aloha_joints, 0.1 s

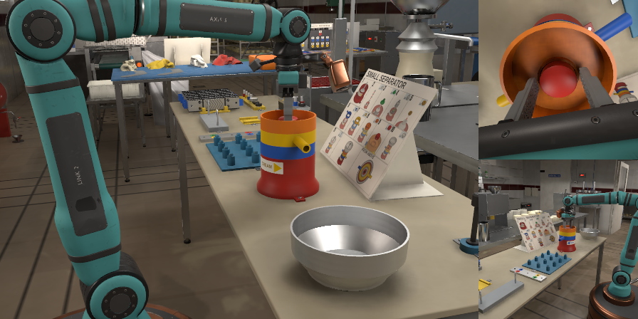R joints 9 -12 109 0 83 31, 528 -76 180, 0 0 -100, 65 76 0, 60. Camera -234 -986 445, 53 79 -30, 83 -56 -3
[0.164, -0.207, 1.894, 0.004, 1.454, 0.537, 0.54]

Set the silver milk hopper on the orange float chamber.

[0.162, -0.208, 1.886, 0.004, 1.463, 0.538, 0.54]
